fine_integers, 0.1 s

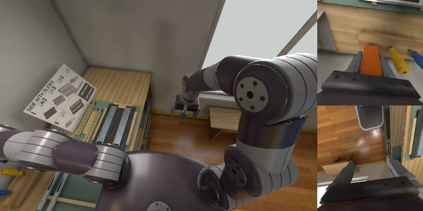R 344 -60 332, 0 0 -100, 0 100 0, 94. L 67 762 167, 1 15 -99, -100 8 0, 46. Base. Camera 11 14 888, 55 8 -83, 15 -99 0
34394,-6017,33241,2,-31403,32,9400,6658,76208,16665,-20568,22238,1489,4635,0,0,0

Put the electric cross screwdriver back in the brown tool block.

34377,-6033,33245,1,-31406,12,9400,6712,76130,16641,-20567,22236,1488,6635,1,1,-2
